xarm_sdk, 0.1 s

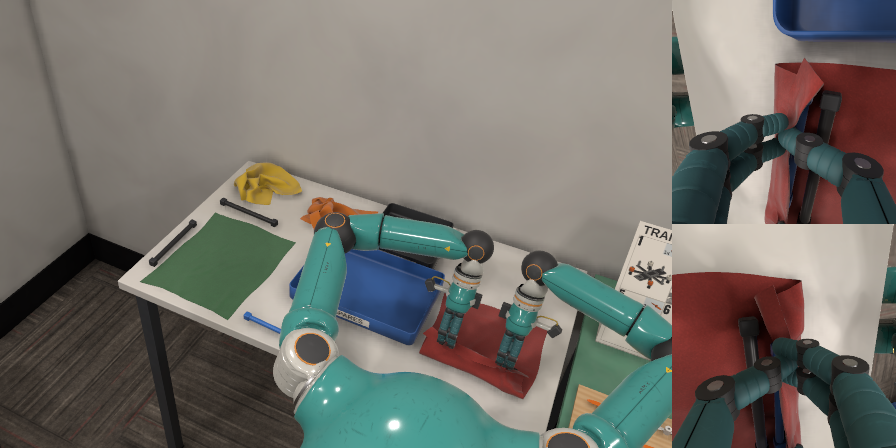R 419 -95 54, -32 2 -95, -94 5 32, 0, tips 0 3 140, 12 -1 144, -12 -1 143. L 422 36 55, -31 1 -95, 95 -4 -31, 0, tips 0 4 141, 12 -5 144, -12 -5 144. Base. Camera -567 -84 1163, 71 29 -64, 42 -91 5
right.set_servo_cartesian([419.2, -95.4, 53.7, 161.2, 0.1, -93.3])
right.set_gripper_position(0)
right.move_thumb(0.0, 2.6, 140.4)
right.move_index(11.5, -0.9, 143.6)
right.move_middle(-11.5, -1.3, 143.5)
left.set_servo_cartesian([421.6, 36.2, 55.3, -161.7, 0.0, 87.8])
left.set_gripper_position(0)
left.move_thumb(0.0, 4.3, 141.5)
left.move_index(11.5, -4.7, 144.1)
left.move_middle(-11.5, -5.3, 144.1)
base.move(0.0, 0.0, 0.0)

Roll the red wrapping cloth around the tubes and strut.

right.set_servo_cartesian([424.3, -95.7, 53.7, 160.1, 0.1, -93.2])
right.set_gripper_position(3)
right.move_thumb(0.0, 16.5, 131.3)
right.move_index(11.5, -13.6, 136.4)
right.move_middle(-11.5, -14.2, 136.3)
left.set_servo_cartesian([427.1, 35.4, 54.2, -160.6, 0.0, 87.8])
left.move_thumb(0.0, -11.6, 132.1)
left.move_index(11.5, 8.8, 137.7)
left.move_middle(-11.5, 7.7, 137.5)
base.move(0.0, -0.1, 0.0)
